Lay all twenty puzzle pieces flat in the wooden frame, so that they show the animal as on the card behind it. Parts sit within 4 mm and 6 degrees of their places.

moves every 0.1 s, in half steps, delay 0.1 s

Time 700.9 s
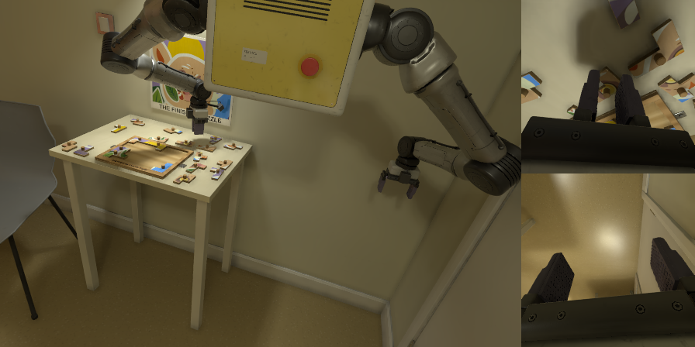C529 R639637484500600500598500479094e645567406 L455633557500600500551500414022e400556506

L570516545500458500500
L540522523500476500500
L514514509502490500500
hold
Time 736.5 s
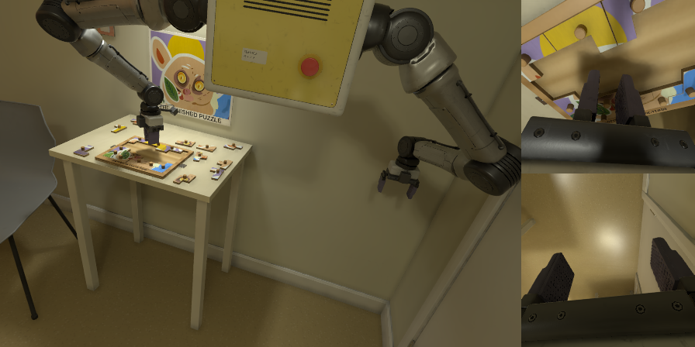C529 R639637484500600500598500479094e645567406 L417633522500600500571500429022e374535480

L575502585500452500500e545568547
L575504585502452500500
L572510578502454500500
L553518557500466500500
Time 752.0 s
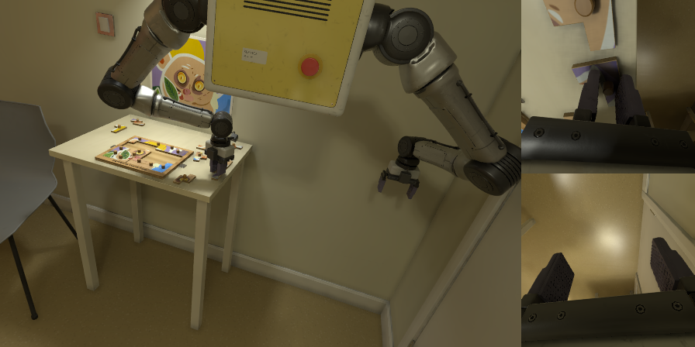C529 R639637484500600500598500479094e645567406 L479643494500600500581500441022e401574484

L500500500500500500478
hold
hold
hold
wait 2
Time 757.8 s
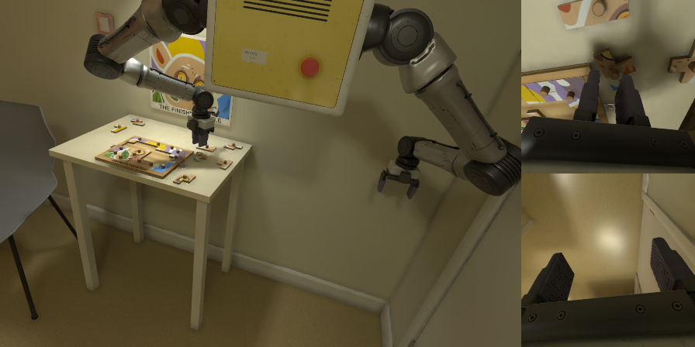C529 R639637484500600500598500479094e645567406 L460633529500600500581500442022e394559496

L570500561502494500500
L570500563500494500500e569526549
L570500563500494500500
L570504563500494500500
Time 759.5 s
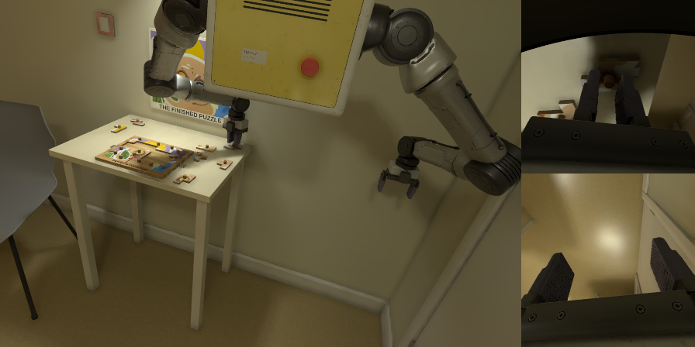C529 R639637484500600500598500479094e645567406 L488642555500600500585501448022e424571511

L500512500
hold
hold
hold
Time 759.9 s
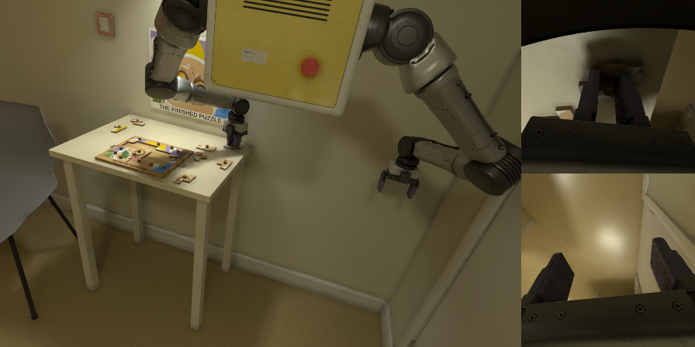C529 R639637484500600500598500479094e645567406 L488643555500600500585501448015e424572511

hold
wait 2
L500498500
L500484500
L497468497500498500500
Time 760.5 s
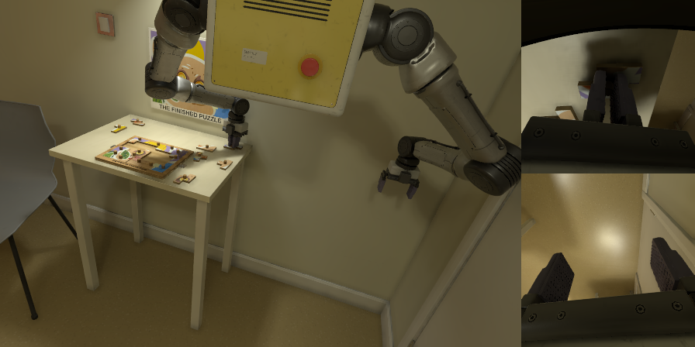C529 R639637484500600500598500479094e645567406 L488643555500600500585501448010e424572511

L482456488500488500500
L465454474498472500500
L437466453498452500500
L414484435500434500500e411482443
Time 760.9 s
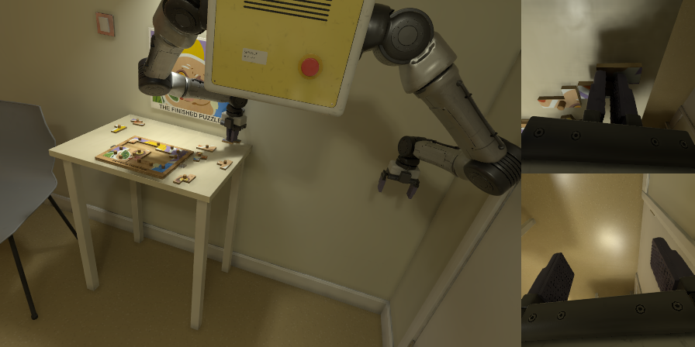C529 R639637484500600500598500479094e645567406 L483633551500600500592500462010e413569506

L402496426500426500500
L402500426498424500500
L404500427500426500500
L405500429500426500500
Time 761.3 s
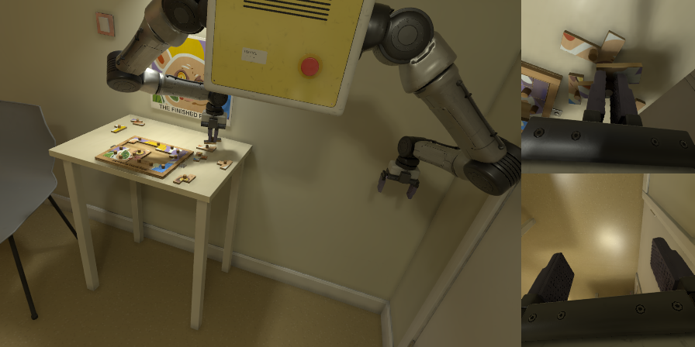C529 R639637484500600500598500479094e645566406 L462632535500600500599500516010e393563491

L404502429500424500500
L404502427500424500500
L404502427500426500500
L409506432498430500500
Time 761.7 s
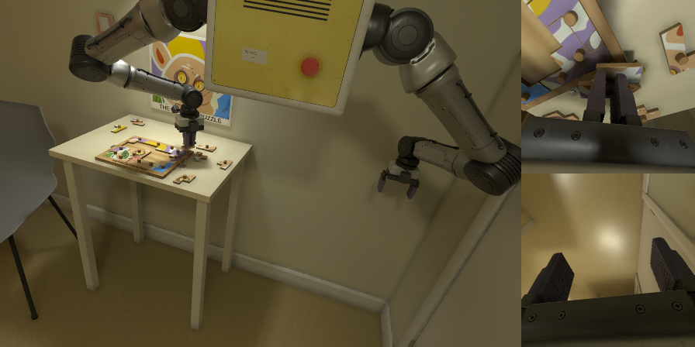C529 R639637484500600500598500479094e645566406 L441632519500600501575500567010e378549476

L434510450498448500500
L462514471500468500500
L484520488500486500500e497494497
L495526497e503508503
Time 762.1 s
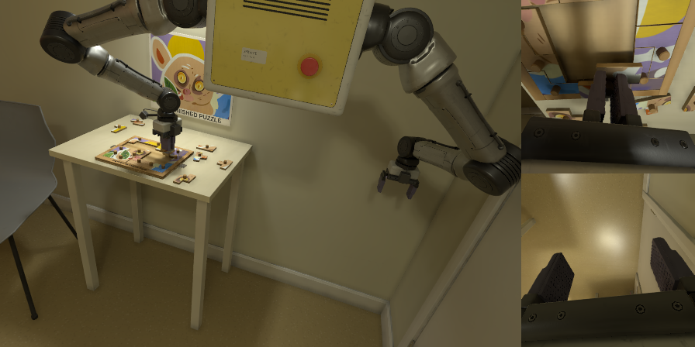C529 R639637484500600500598500479094e645567406 L429635509500600500548500588010e373542472

L500520500
L502510500
hold
hold
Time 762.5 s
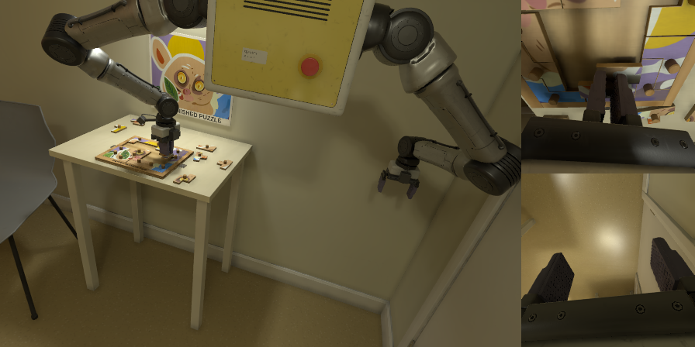C529 R639637484500600500598500479094e645567406 L429638509500600500548500588010e374544472

hold
L500506500
L500512500
L500514500
L500514500
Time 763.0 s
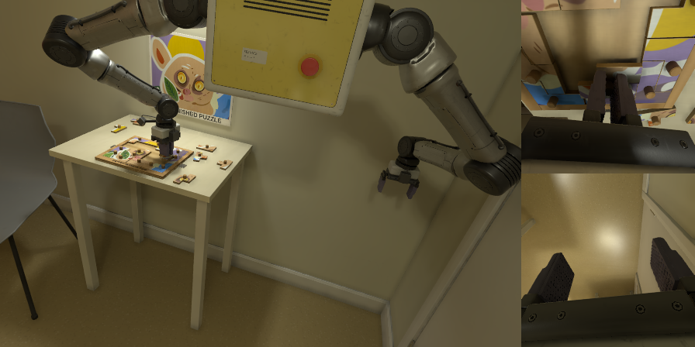C529 R639637484500600500598500479094e645567406 L429640509500600500548500588010e375545472

L502510500
L505506503
hold
hold
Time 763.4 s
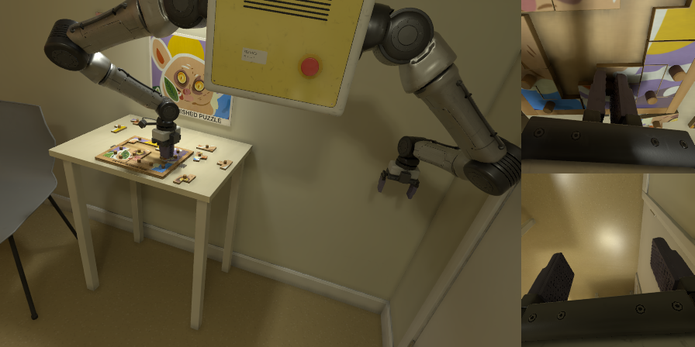C529 R639637484500600500598500479094e645567406 L429642510500600500548500588010e376547472

hold
L502500500500498500510
L502500500500498500507
hold
hold
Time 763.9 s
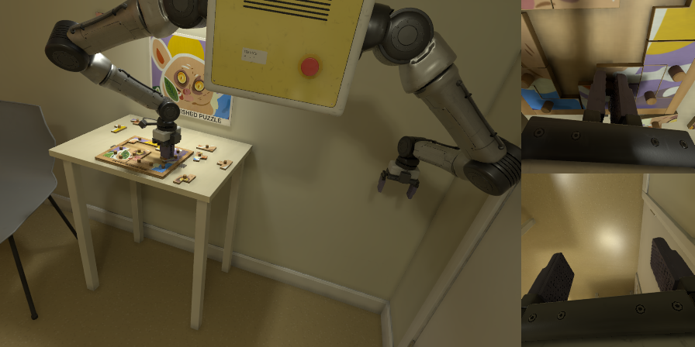C529 R639637484500600500598500479094e645567406 L429642510500600500547500588010e376547472

hold
L500500500
L498490500
L498474500
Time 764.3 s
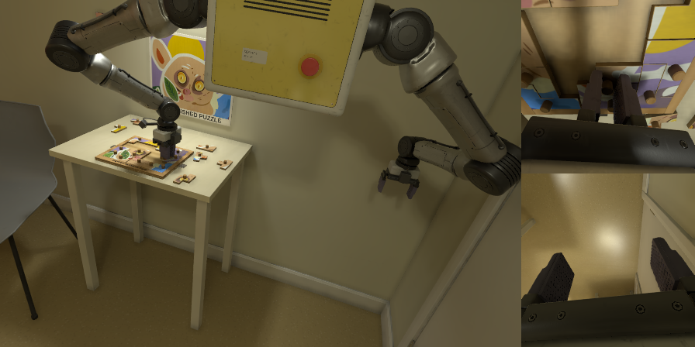C529 R639637484500600500598500479094e645567406 L429642510500600500547500588017e375547472

L503464503500508500505
L513462507500520500500
L528470513500538500500
L545484519500560500500
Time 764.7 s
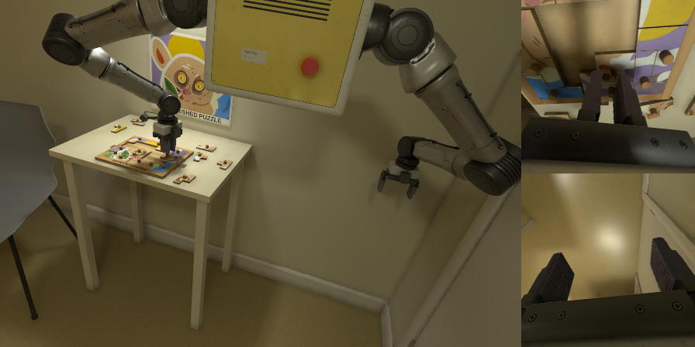C529 R639637484500600500598500479094e645567406 L431634511500600500556500583017e375543474

L554494523500572500500
L556498523500576500500
L556500523500576500500
L554500525500576500500
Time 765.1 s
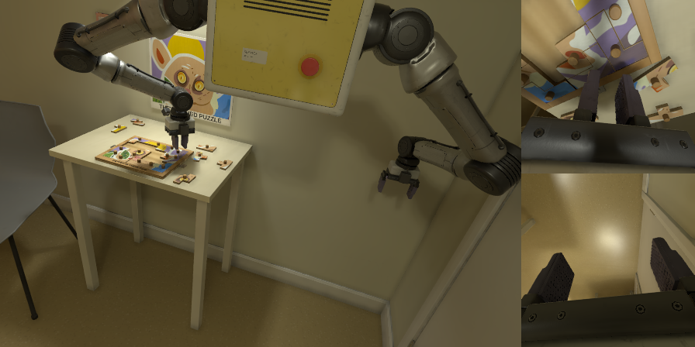C529 R639637484500600500598500479094e645567406 L443633516500600500591500542022e380552479

L554502525500576500500
L554506523500576500500
L547514519500564500500
L532520513500542500500
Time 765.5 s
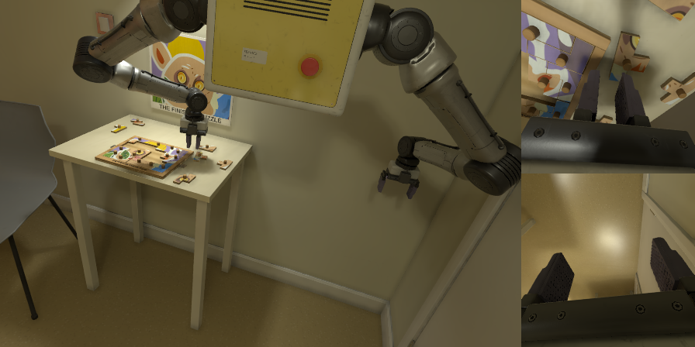C529 R639637484500600500598500479094e645567406 L454634521500600500599500487022e388559486

L515518507500522500500
L504510501
L500502500
hold
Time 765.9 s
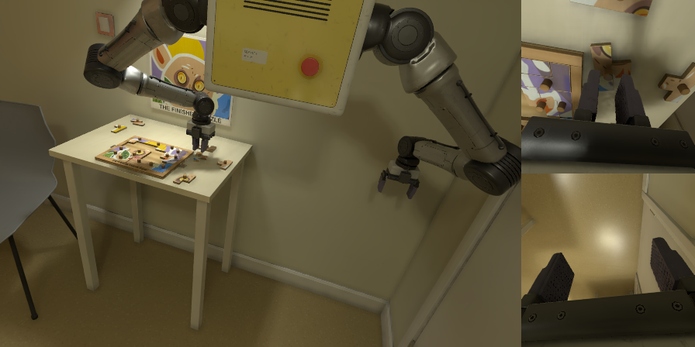C529 R639637484500600500598500479094e645567406 L457637522500600500596500472022e390561487

hold
L500516500
L500530500
L500530498
L500522500500500500478
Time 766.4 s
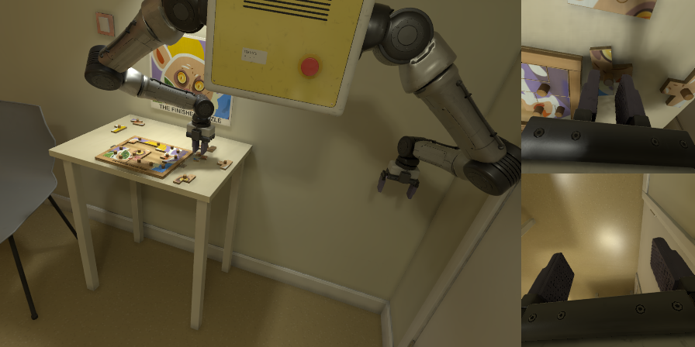C529 R639637484500600500598500479094e645567406 L457641522500600500596500472022e391563486

L500512500
L500504500
hold
hold
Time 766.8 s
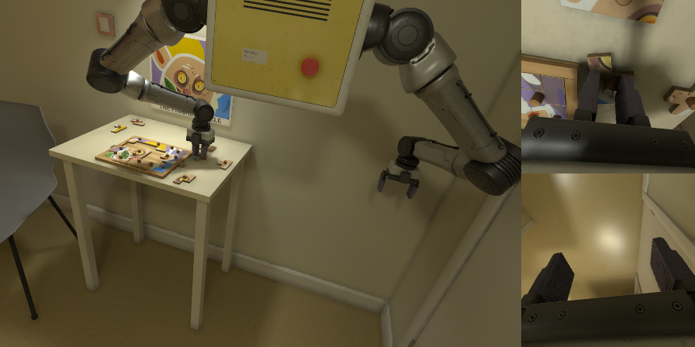C529 R639637484500600500598500479094e645567406 L458643522500600500596500472019e392564486

hold
hold
hold
L500496500
L500484500e494488507
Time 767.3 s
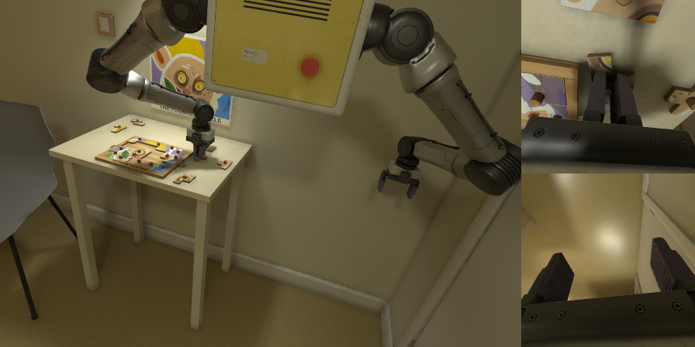C529 R639637484500600500598500479094e645567406 L457643522500600500596500472010e392564486

L498470500
L489456495500488500500
L474452486500472498500
L455466471500452500500
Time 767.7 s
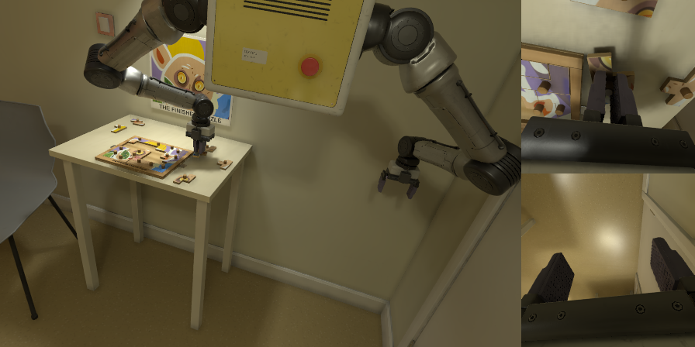C529 R639637484500600500598500479094e645567406 L456635521500600500598500479010e387558486

L439484461500436500500
L434494458500428500500
L432498458500428500500
L432500458500428500500
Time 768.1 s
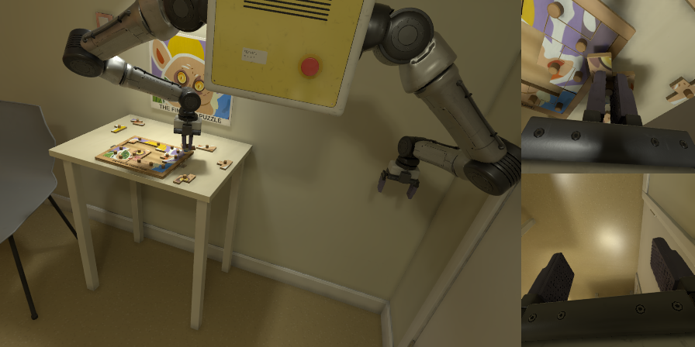C529 R639637484500600500598500479094e645566406 L443632513500600500596500526010e378548477

L434500458500426500500
L434504458500426500500
L435506460500430500500
L451510470500450500500
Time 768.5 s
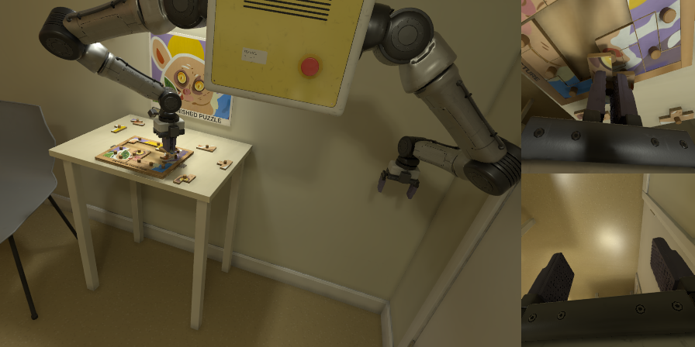C529 R639637484500600500598500479094e645566406 L428632504500600500568500573010e371535471

L473514484500470500500
L489520493500486500500
L498524498
L500520500
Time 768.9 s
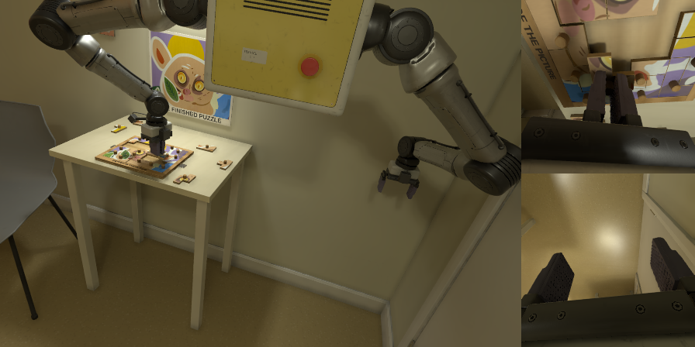C529 R639637484500600500598500479094e645567406 L423636501500600500552500585010e371535470

L500510500500500500500
hold
hold
L500506500
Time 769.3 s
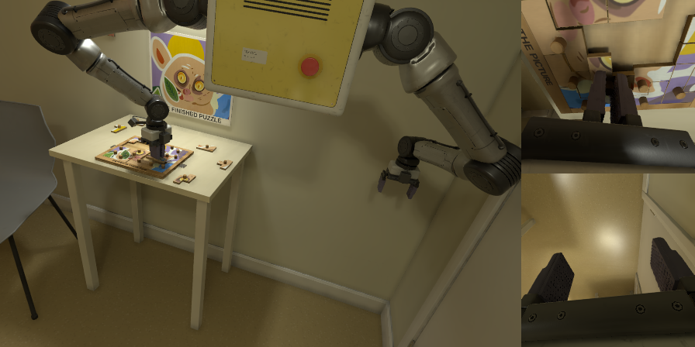C529 R639637484500600500598500479094e645567406 L423638500500600500552500585010e371536470

L500512500
L500516498
L500514498
L502510498
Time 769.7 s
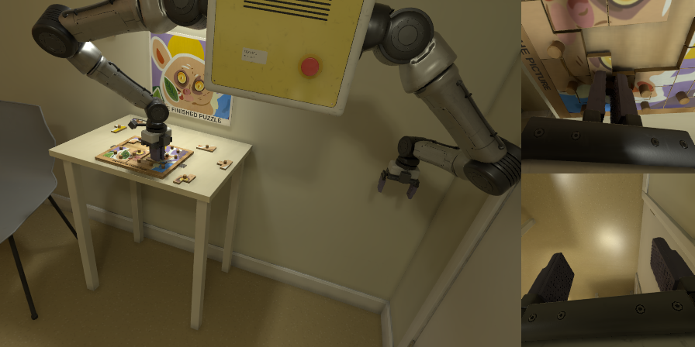C529 R639637484500600500598500479094e645567406 L423641500500600500552500585010e372539469

L502506498
hold
hold
L500500500500500500510
L500500500500500500507
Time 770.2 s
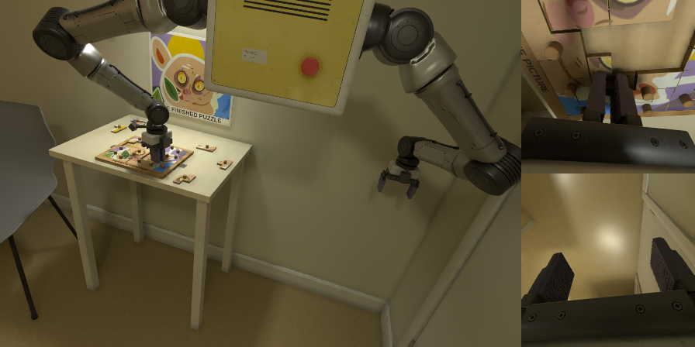C529 R639637484500600500598500479094e645567406 L423642500500600500552500585010e372540469

hold
hold
hold
L500490500
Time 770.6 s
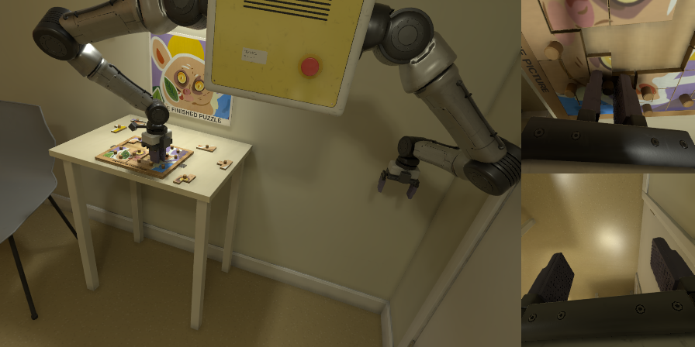C529 R639637484500600500598500479094e645567406 L423642500500600500552500585017e372540469

L500472500500500500505
L507462495500506500500
L520462486500518500500
L540472470500536500500
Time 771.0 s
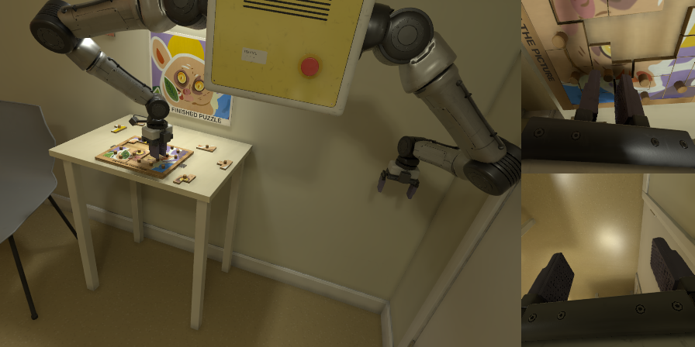C529 R639637484500600500598500479094e645567406 L425635499500600500557500582022e371535470

L560486454500556500500
L572496447498566500500e512540501
L574498445498568500500e517550498
L572502447500568500500e522558495
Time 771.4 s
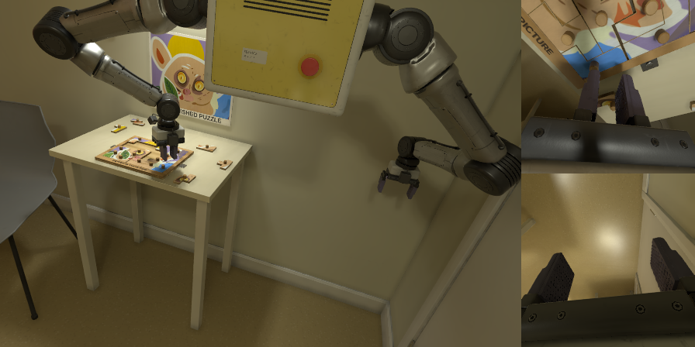C529 R639637484500600500598500479094e645567406 L439633488500600500588500548022e373542470

L571508442500568500500
L560514454500554500500
L539520472500534500500
L517518488500518500500
